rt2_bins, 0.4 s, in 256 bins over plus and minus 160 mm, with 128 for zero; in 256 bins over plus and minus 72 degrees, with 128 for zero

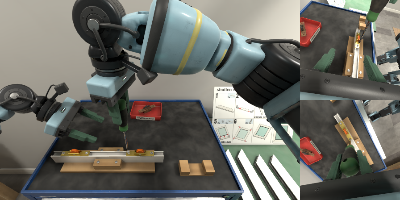R 372 74 240, 0 -1 -100, -95 31 0, 34. L 406 173 142, 1 -82 -57, -100 1 -2, 70. Base. Head 0 38. Camera 120 0 480, 79 0 -61, 0 -100 0

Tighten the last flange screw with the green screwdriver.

0 128 128 128 128 128 131 252 128 128 128 128 128 128 93 128 128 128 128 128
